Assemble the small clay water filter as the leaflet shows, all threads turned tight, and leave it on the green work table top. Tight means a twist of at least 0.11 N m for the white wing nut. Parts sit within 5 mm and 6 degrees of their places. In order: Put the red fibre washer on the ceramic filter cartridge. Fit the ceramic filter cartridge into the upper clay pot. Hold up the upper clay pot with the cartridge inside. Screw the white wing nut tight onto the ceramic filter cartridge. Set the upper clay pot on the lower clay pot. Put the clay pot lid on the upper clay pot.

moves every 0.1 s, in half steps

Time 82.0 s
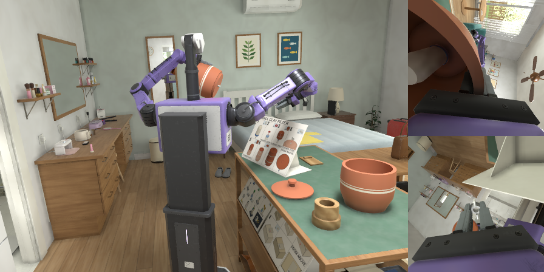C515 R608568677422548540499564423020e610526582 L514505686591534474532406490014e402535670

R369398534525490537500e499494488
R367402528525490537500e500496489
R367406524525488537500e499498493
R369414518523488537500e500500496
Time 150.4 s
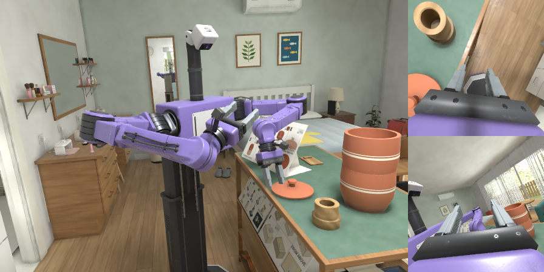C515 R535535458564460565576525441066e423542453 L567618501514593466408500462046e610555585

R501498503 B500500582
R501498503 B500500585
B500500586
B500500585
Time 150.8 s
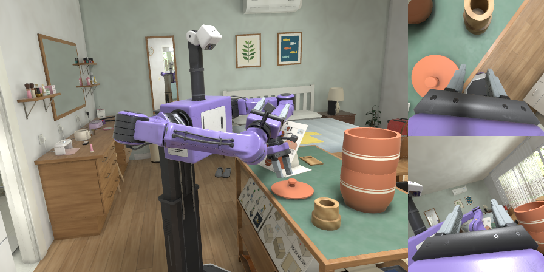C515 R560535473547460578588525460066e452542442 L581618522522593470419500442046e604555614

B500500582
B500500576
B500500569
B500500560
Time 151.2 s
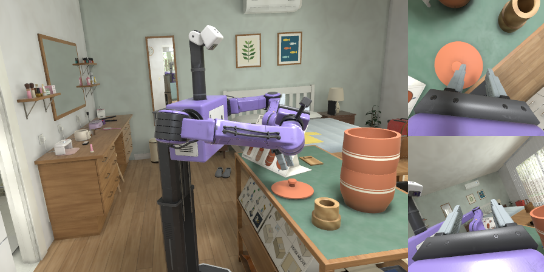C515 R579535492530460587595525479066e480542439 L590618544527593476433500426046e592555639

B500500550
B500500539
R497500497 L499498497 B500500526
B500500513
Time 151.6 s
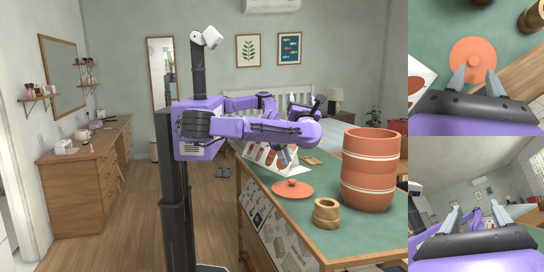C515 R588535504519460590596525490066e496542439 L592618557530593479442500418046e584555651

hold
hold
R499500497 L499500497
hold
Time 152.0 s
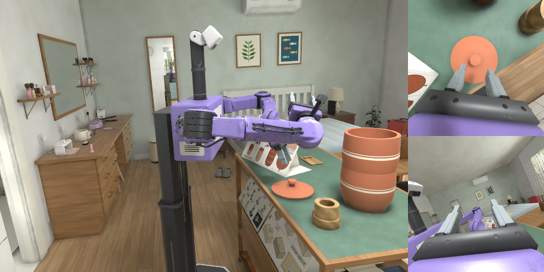C515 R588535504519460590596525491066e497542439 L592618557530593479443500418046e583555651

hold
L503516499500500500520
L506532496
L511558494
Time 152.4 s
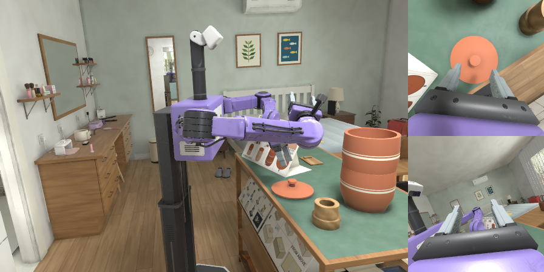C515 R588535504519460590596525491066e497542439 L593619557530593479443500418066e584556651

Re500500500 L517576492e504544486
L520590489e504554486
L522594486
L522588486
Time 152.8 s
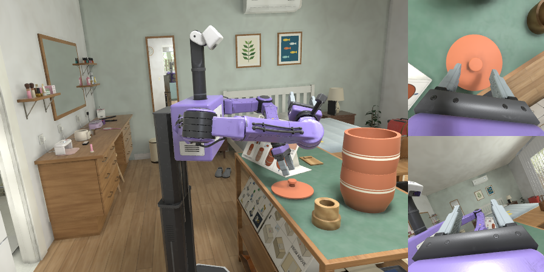C515 R588535504519460590596525491066e497542439 L595631555530593479443500418066e584562648

L522580486
L519564487
L516552489e499532487
L510534493
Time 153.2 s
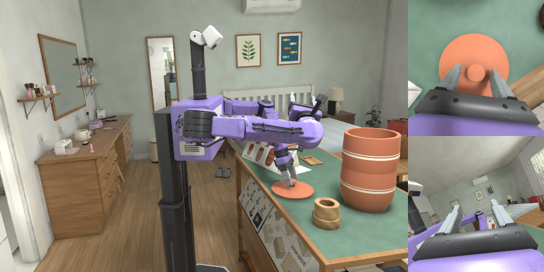C515 R588535504519460590596525491066e497542439 L598642553530593479443500418066e585568645

L506520496
hold
hold
L500500500
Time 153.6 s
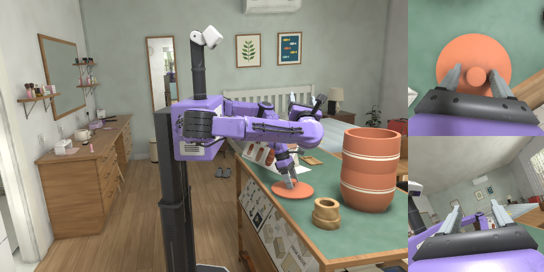C515 R588535504519460590596525491066e497542439 L599645553530593479443500418066e585570645

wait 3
L502500501
L504502502
L505504502
hold
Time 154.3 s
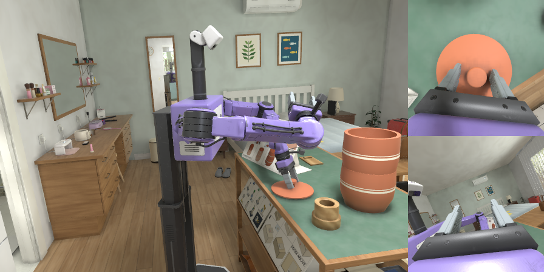C515 R588535504519460590596525491066e497542439 L600645553530593479443500418066e585570645

hold
hold
L500500500500500500460
L500500500500500500460
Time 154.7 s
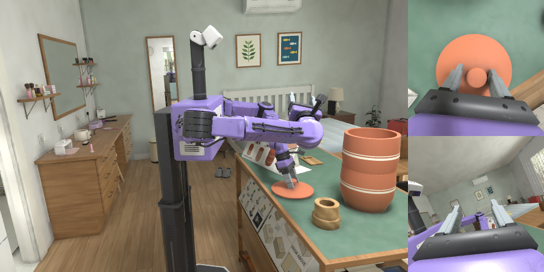C515 R588535504519460590596525491066e497542439 L600645553530593479442500418043e585570645

L501500503500500500460
L501502503500500500460
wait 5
L501492503
L501476503
L503452503
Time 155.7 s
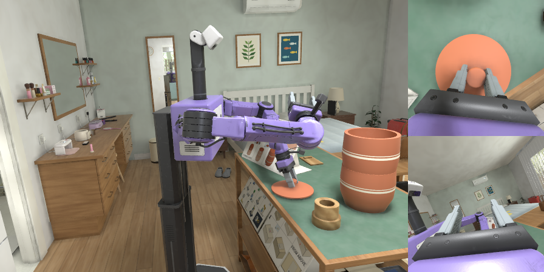C515 R588535504519460590596525491066e497542439 L600645553530593479442500418039e585570645

L505428502501498498500e502466510
L516406507501496498500
L529390517503494497500
L550380526504490495500
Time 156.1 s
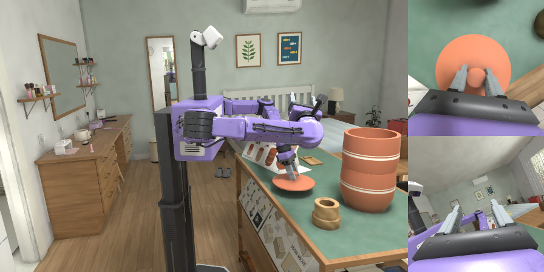C515 R588535504519460590596525491066e497542439 L602634554530593480444500417039e585564647

L566374538505488494500e492436527
L579372544506486492500e490440528
L584370548506486492500e488444527
L585370551506484492500e487444525
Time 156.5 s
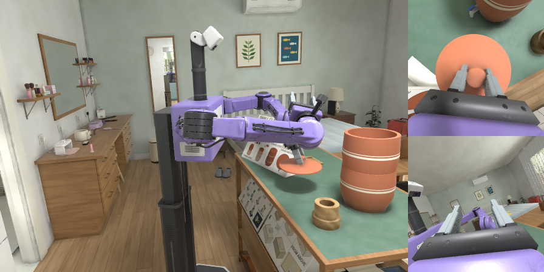C515 R589535504519460590596525491066e496543439 L612616560534593485449504414039e584555651

L584370553505484494500
L584370557505482494500
L583370559505482494500
L582370563502482495500e485452515
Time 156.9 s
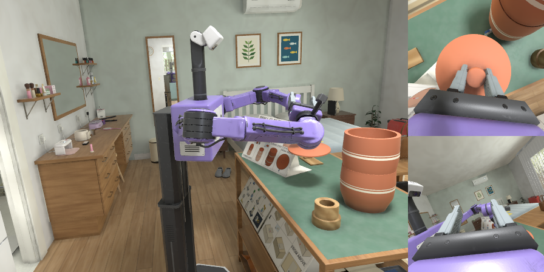C515 R588535504519460590596525491066e497543439 L624598568537592491457508410039e582546654

L578370565502482495500e485458513
L576372569502482496500
L575374573502482496500
L572378578501482498500
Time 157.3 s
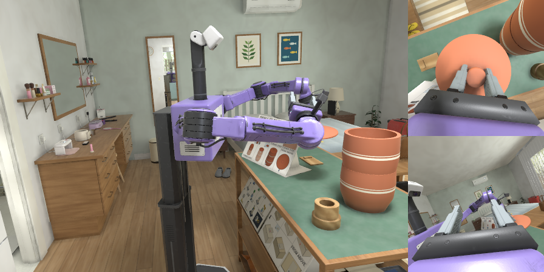C515 R589535504519460590596525491066e497542439 L636580578539592495465510407039e579540656

L569380581501482498500
L562392582498482499500e489472506
L553408578497484501500
L542426573496486500500
